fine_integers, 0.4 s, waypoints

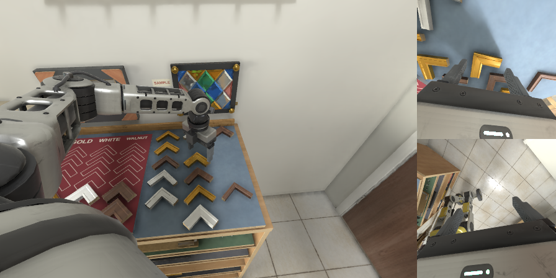R 273 -375 360, 0 0 -100, 0 -100 0, 110. L 455 329 67, 0 0 -100, -10 -99 0, 84. Base. Head 35 43. Camera 108 47 545, 60 42 -68, 57 -82 0
27278,-37456,35985,-31408,-11,4,11000,45496,32891,6685,31370,-1597,-51,8391,0,0,0,6115,7490

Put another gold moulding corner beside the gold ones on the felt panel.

27260,-37448,35995,-31407,-5,0,11000,45836,32797,5660,31314,-1701,18,8391,-1,-3,-2,6111,7491
